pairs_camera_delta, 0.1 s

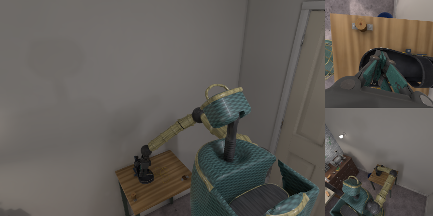R -157 531 1619, -16 91 39, -25 -42 87, 1. Camera 1313, -5 -89 -45

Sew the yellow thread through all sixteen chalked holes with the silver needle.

position x=+2 y=+10 z=+2 rotation rx=-0.7 ry=-7.8 rz=-3.4 grip=-1
